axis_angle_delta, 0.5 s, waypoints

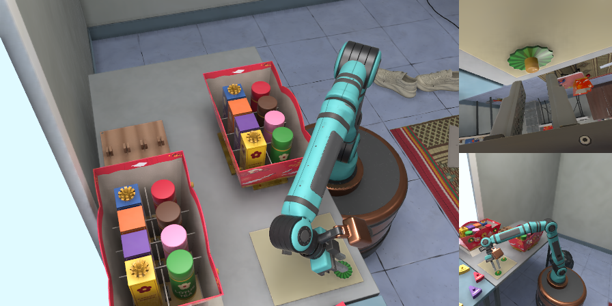R 577 454 40, -57 39 -72, -57 -82 0, 25. Base. Camera 1160 734 1188, -38 -51 -77, -81 59 1

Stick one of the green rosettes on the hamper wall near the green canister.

position: -0.6 0.5 -2.2
base: 0.0 0.0 0.0
